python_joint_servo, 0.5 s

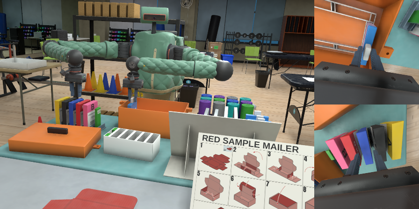R joints 93 43 -92 102 92 -89 57, 795 -179 193, 0 0 -100, 2 -100 0, 36. L joints 87 43 -87 120 88 -91 84, 652 109 167, 0 0 -100, 13 -99 0, 24. Torso joints 576. Camera 2077 763 586, -91 -32 -27, -34 94 5
right.servo_j([1.626, 0.753, -1.610, 1.773, 1.601, -1.552, 0.996])
right.gripper.move(0.036)
left.servo_j([1.512, 0.756, -1.520, 2.093, 1.529, -1.595, 1.466])
left.gripper.move(0.024)
torso.move(0.576)

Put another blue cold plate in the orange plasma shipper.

right.servo_j([1.626, 0.753, -1.610, 1.774, 1.601, -1.552, 0.997])
left.servo_j([1.579, 0.784, -1.459, 2.102, 1.619, -1.672, 1.432])
left.gripper.move(0.032)
